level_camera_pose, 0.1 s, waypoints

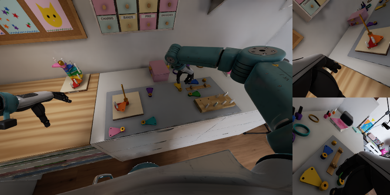R 232 439 474, 0 100 -1, 100 0 9, 32, tips 15 23 125, 24 70 126, 6 70 126. L -372 366 212, 0 100 0, -22 0 -98, 96, tips 15 12 123, 21 -106 124, 4 -106 125. Base. Head -12 52. Camera 538, 0 79 62, 100 0 0
R558610368500600499600500509032t500500500i500500500m500500500 L407592303500600500478500402096t500500500i500500500m500500500 B500500500 E500500

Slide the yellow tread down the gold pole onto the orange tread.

R560617369500600499600500508032 B500499500 E505497
